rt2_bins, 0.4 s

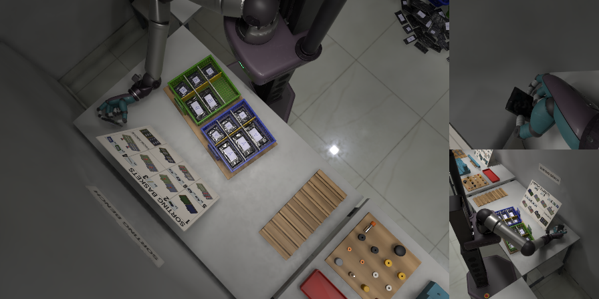R 686 6 841, 62 79 0, 79 -62 0, 31, tips 15 15 109, 16 77 109, 6 45 62, -10 43 56, -22 42 51. Base. Camera 418 472 1972, -7 -15 -99, -89 45 0

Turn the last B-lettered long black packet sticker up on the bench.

0 120 118 125 128 128 128 214 128 128 128 128 128 128 128 128 128 128 128 128 128 128 128 128 128 128
